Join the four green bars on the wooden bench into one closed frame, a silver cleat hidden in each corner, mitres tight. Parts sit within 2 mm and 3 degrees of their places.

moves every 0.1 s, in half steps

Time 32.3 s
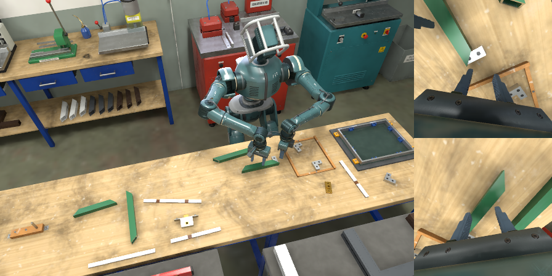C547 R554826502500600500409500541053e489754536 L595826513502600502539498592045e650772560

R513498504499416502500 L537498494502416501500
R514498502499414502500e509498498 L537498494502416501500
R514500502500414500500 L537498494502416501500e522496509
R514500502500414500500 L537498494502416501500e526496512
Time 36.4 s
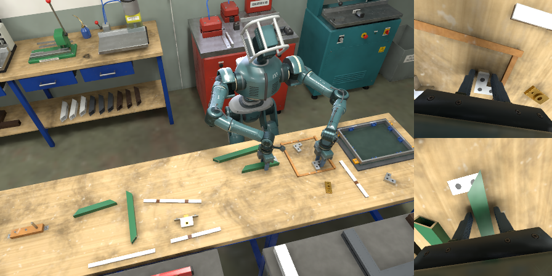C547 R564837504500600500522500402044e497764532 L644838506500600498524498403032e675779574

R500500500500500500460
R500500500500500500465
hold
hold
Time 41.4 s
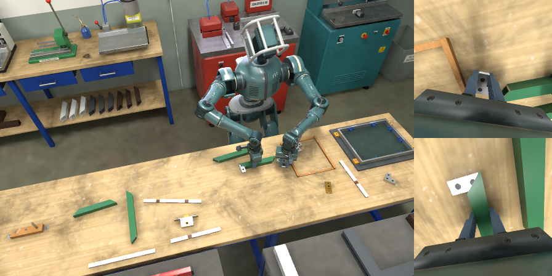C547 R549837507499600500478500598030e485756537 L595838501500600500402500522022e643778558

L485496502
L487498502
L491500502
L493500504500498500500
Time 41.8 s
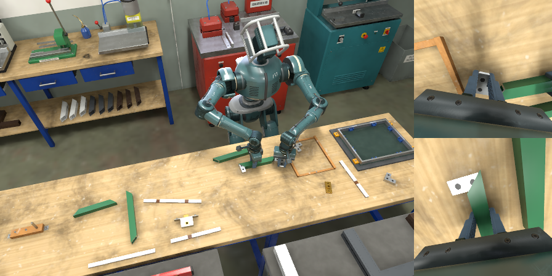C547 R549837507499600500478500598030e485756537 L592837502500600500402500521022e641778557

L494500507502494501500
L500500508502482501500
L503498511502470501500
L504498514500464500500e516492503
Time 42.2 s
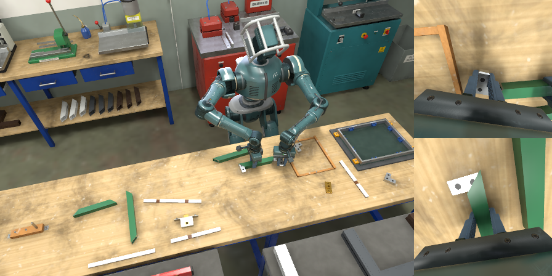C547 R549837507499600500478500598030e485756537 L592837504500600500400500505022e642778558

L502498515502464501500e515496505
L502498515501464502500e512502502
L498498512501466502500e510504503
L494498507502480501500
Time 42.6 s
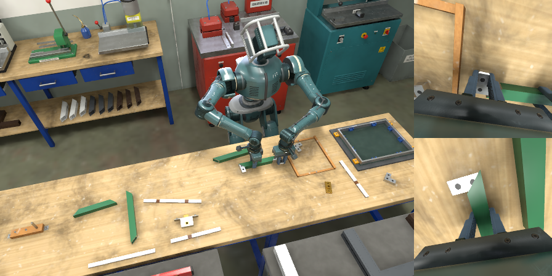C547 R549837507500600500478500598030e485756537 L592837507500600500402500479022e645778558

L489498501
hold
L496498499499500502500
hold
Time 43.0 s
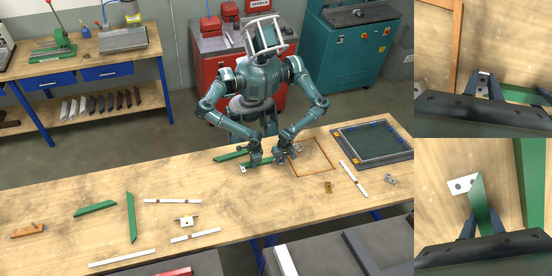C547 R549837507500600500478500598030e485756537 L590837507500600500402500478022e644778558

hold
L487498496
L475498494
L473498494
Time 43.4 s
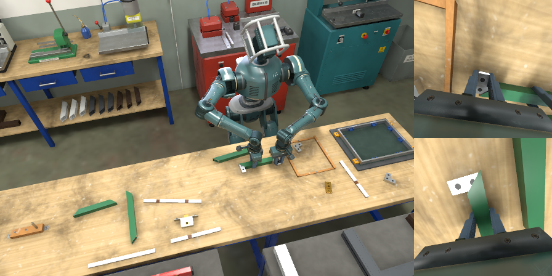C547 R549837507499600500478500598030e485756537 L587837506500600501402501478022e641778557

L478498496499498502500
L482498497
L487498496
L492500498
